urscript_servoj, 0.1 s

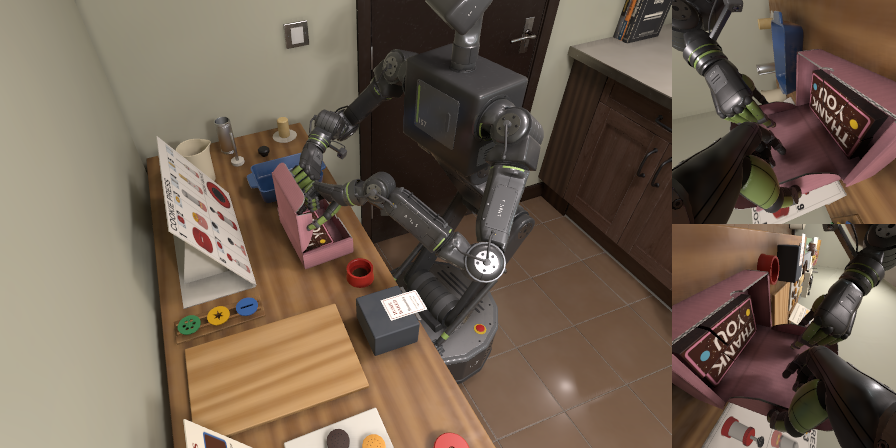R joints 22 35 -27 132 27 -64 -46, 493 -134 141, 83 -17 -53, 21 98 1, 32, tips 14 15 124, 15 80 125, 6 43 74, -10 40 66, -21 39 60. L joints 43 29 -51 118 34 -54 -47, 511 -4 140, 84 -9 -53, 10 100 -1, 31, tips 15 -15 124, 15 -79 126, 6 -44 74, -10 -40 66, -22 -39 60. Torso joints 441. Base. Camera 862 814 942, -34 -64 -68, -85 52 -6
servoj([0.3889, 0.6168, -0.4791, 2.2970, 0.4793, -1.1113, -0.8102]) # right
rq_move(171) # right
set_thumb([0.014, 0.015, 0.124]) # right
set_index([0.015, 0.080, 0.125]) # right
set_middle([0.006, 0.043, 0.074]) # right
set_ring([-0.010, 0.040, 0.066]) # right
set_little([-0.021, 0.039, 0.060]) # right
servoj([0.7448, 0.5014, -0.8927, 2.0630, 0.5947, -0.9409, -0.8205]) # left
rq_move(171) # left
set_thumb([0.015, -0.015, 0.124]) # left
set_index([0.015, -0.079, 0.126]) # left
set_middle([0.006, -0.044, 0.074]) # left
set_ring([-0.010, -0.040, 0.066]) # left
set_little([-0.022, -0.039, 0.060]) # left
set_torso([0.441])
set_base([0.000, 0.000, 0.0000])

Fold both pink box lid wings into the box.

servoj([0.3678, 0.6533, -0.4541, 2.3166, 0.5059, -1.0975, -0.8102]) # right
rq_move(179) # right
set_thumb([0.014, 0.018, 0.124]) # right
servoj([0.7436, 0.5332, -0.8833, 2.0796, 0.6229, -0.9366, -0.8276]) # left
rq_move(184) # left
set_thumb([0.015, -0.019, 0.124]) # left
set_index([0.015, -0.079, 0.125]) # left
set_little([-0.021, -0.039, 0.060]) # left
set_base([0.000, 0.000, 0.0001])
